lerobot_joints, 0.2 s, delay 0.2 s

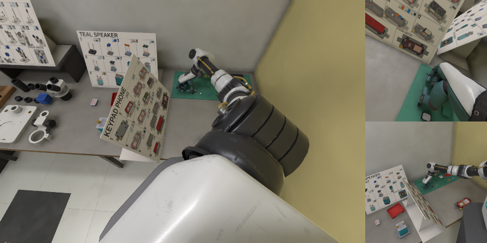R joints 18 48 58 80 -77 -57, 402 -515 14, -16 16 -97, 84 54 -5, 5, tips 18 33 106, 18 62 108, 7 43 74, -10 40 66, -21 39 60. Torso joints 448. Base. Head -50 60. Camera 34 -57 684, 32 -38 -87, -76 -64 0
{"j1.pos": 18.2, "j2.pos": 47.9, "j3.pos": 57.6, "j4.pos": 80.4, "j5.pos": -76.6, "j6.pos": -57.3, "grip.pos": 5, "thumb_x.pos": 17.6, "thumb_y.pos": 32.5, "thumb_z.pos": 106.5, "index_x.pos": 17.8, "index_y.pos": 61.7, "index_z.pos": 108.2, "middle_x.pos": 6.6, "middle_y.pos": 43.2, "middle_z.pos": 73.6, "ring_x.pos": -10.3, "ring_y.pos": 39.8, "ring_z.pos": 65.8, "little_x.pos": -21.1, "little_y.pos": 38.6, "little_z.pos": 59.8, "t1.pos": 448.2, "forward.pos": 0.0, "left.pos": 0.0, "turn_left.pos": 0.0, "pan.pos": -49.9, "tilt.pos": 60.0}

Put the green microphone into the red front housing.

{"j1.pos": 18.3, "j2.pos": 47.5, "j3.pos": 56.3, "j4.pos": 80.4, "j5.pos": -76.0, "j6.pos": -58.1, "grip.pos": 5, "thumb_x.pos": 17.6, "thumb_y.pos": 32.6, "thumb_z.pos": 106.5, "index_x.pos": 17.4, "index_y.pos": 62.2, "index_z.pos": 108.0, "middle_x.pos": 6.5, "middle_y.pos": 43.3, "middle_z.pos": 73.1, "ring_x.pos": -10.4, "ring_y.pos": 39.8, "ring_z.pos": 65.6, "little_x.pos": -20.6, "little_y.pos": 38.6, "little_z.pos": 60.0, "t1.pos": 448.2, "forward.pos": -0.1, "left.pos": 0.0, "turn_left.pos": 0.0, "pan.pos": -49.9, "tilt.pos": 59.9}
